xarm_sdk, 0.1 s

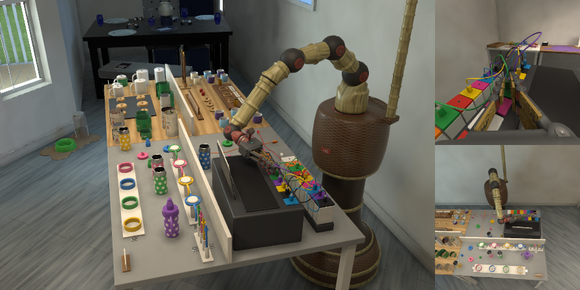R 722 129 201, 3 98 -21, 100 -2 1, 11. Base. Camera 1840 1162 1102, -55 -69 -47, -78 63 -1
arm.set_servo_cartesian([721.6, 128.7, 201.5, 178.4, -77.8, 90.2])
arm.set_gripper_position(73)
base.move(0.0, 0.0, 0.0)

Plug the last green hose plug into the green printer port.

arm.set_servo_cartesian([719.9, 129.2, 186.5, 180.3, -76.6, 88.2])
arm.set_gripper_position(3)
base.move(0.1, 0.1, 0.0)
